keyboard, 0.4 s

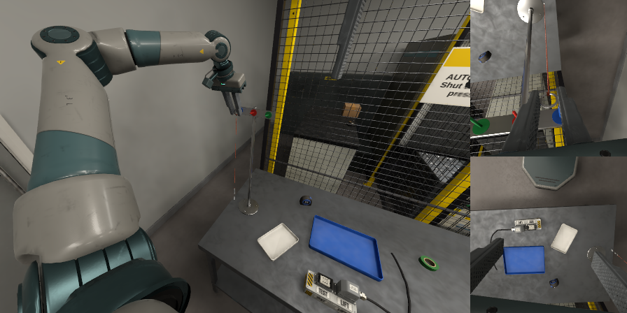R 215 18 234, 0 100 0, -76 0 65, 128. L 4 204 682, 23 88 41, -87 0 49, 25. Camera 1626, 0 54 84, 100 0 0

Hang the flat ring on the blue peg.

L> a7 f1 w3 x10
